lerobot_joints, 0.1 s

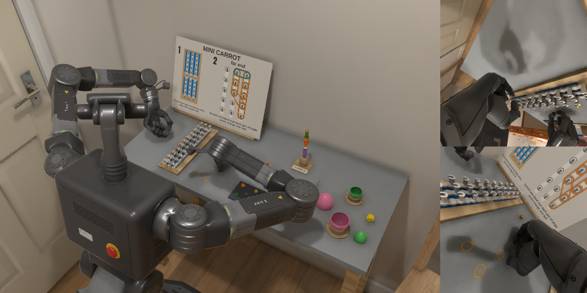R joints 87 37 -84 120 47 -71 58, 481 -38 -4, 3 2 -100, 87 48 4, 4, tips 18 33 106, 18 60 108, 7 44 75, -10 41 66, -21 39 59. L joints -56 135 47 83 153 -81 107, 479 187 61, -25 -93 -28, 38 -36 85, 1, tips 18 -35 106, 18 -59 108, 6 -43 74, -10 -40 66, -22 -39 59. Torso joints 167. Base. Camera -419 -680 1132, 59 42 -69, 54 -84 -5
{"right_j1.pos": 87.3, "right_j2.pos": 36.7, "right_j3.pos": -84.3, "right_j4.pos": 120.2, "right_j5.pos": 46.9, "right_j6.pos": -70.7, "right_j7.pos": 58.4, "right_grip.pos": 4, "right_thumb_x.pos": 17.7, "right_thumb_y.pos": 33.1, "right_thumb_z.pos": 106.5, "right_index_x.pos": 18.2, "right_index_y.pos": 60.4, "right_index_z.pos": 107.9, "right_middle_x.pos": 6.5, "right_middle_y.pos": 43.9, "right_middle_z.pos": 74.7, "right_ring_x.pos": -10.2, "right_ring_y.pos": 40.5, "right_ring_z.pos": 65.8, "right_little_x.pos": -21.1, "right_little_y.pos": 39.3, "right_little_z.pos": 59.4, "left_j1.pos": -55.5, "left_j2.pos": 135.2, "left_j3.pos": 46.7, "left_j4.pos": 82.6, "left_j5.pos": 153.5, "left_j6.pos": -81.2, "left_j7.pos": 107.1, "left_grip.pos": 1, "left_thumb_x.pos": 17.7, "left_thumb_y.pos": -35.2, "left_thumb_z.pos": 106.1, "left_index_x.pos": 18.4, "left_index_y.pos": -59.2, "left_index_z.pos": 108.1, "left_middle_x.pos": 6.4, "left_middle_y.pos": -43.2, "left_middle_z.pos": 73.9, "left_ring_x.pos": -9.9, "left_ring_y.pos": -39.9, "left_ring_z.pos": 65.8, "left_little_x.pos": -21.5, "left_little_y.pos": -39.1, "left_little_z.pos": 59.3, "t1.pos": 167.3, "forward.pos": 0.0, "left.pos": 0.0, "turn_left.pos": 0.0}

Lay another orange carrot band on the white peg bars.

{"right_j1.pos": 87.1, "right_j2.pos": 36.7, "right_j3.pos": -84.5, "right_j4.pos": 120.1, "right_j5.pos": 46.7, "right_j6.pos": -70.5, "right_j7.pos": 58.4, "right_grip.pos": 4, "right_thumb_x.pos": 17.7, "right_thumb_y.pos": 32.9, "right_thumb_z.pos": 106.5, "right_index_x.pos": 18.2, "right_index_y.pos": 60.6, "right_index_z.pos": 108.1, "right_middle_x.pos": 6.5, "right_middle_y.pos": 43.9, "right_middle_z.pos": 74.8, "right_ring_x.pos": -10.3, "right_ring_y.pos": 40.8, "right_ring_z.pos": 66.1, "right_little_x.pos": -20.7, "right_little_y.pos": 39.3, "right_little_z.pos": 59.5, "left_j1.pos": -55.6, "left_j2.pos": 135.2, "left_j3.pos": 46.7, "left_j4.pos": 82.6, "left_j5.pos": 153.5, "left_j6.pos": -81.2, "left_j7.pos": 107.0, "left_grip.pos": 1, "left_thumb_x.pos": 17.8, "left_thumb_y.pos": -35.2, "left_thumb_z.pos": 106.1, "left_index_x.pos": 18.8, "left_index_y.pos": -59.0, "left_index_z.pos": 107.5, "left_middle_x.pos": 6.4, "left_middle_y.pos": -43.9, "left_middle_z.pos": 73.3, "left_ring_x.pos": -9.9, "left_ring_y.pos": -39.8, "left_ring_z.pos": 65.8, "left_little_x.pos": -20.9, "left_little_y.pos": -39.5, "left_little_z.pos": 59.3, "t1.pos": 167.2, "forward.pos": 0.0, "left.pos": 0.0, "turn_left.pos": 0.0}
